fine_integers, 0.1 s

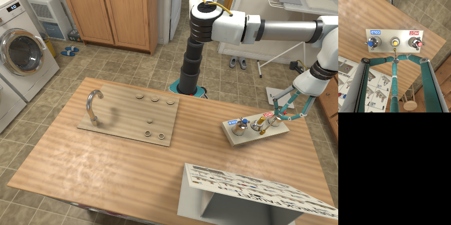R 662 -397 192, 1 2 -100, 88 47 2, 13, tips 0 -9 198, 15 8 199, -12 7 199. Base. Camera 571 -982 698, -36 47 -81, 75 66 5
66235,-39713,19190,-16184,-26908,-393,1336,0,-911,19841,1478,807,19888,-1156,655,19893,0,0,0

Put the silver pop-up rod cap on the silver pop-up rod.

66234,-39653,17731,-16182,-26909,-387,0,100,-311,19641,-22,7,19288,170,114,19394,12,-11,1
